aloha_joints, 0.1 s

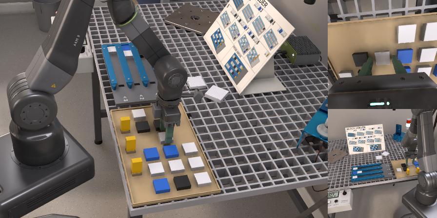R joints 19 35 110 0 35 7, 393 -182 895, 0 0 -100, -44 -90 0, 52. Torso joints 482. Camera -274 -863 1771, 53 56 -63, 76 -65 6
[0.327, 0.612, 1.918, 0.000, 0.608, 0.131, 0.47, 0.482]

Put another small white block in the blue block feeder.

[0.326, 0.638, 1.925, 0.000, 0.575, 0.132, 0.47, 0.482]
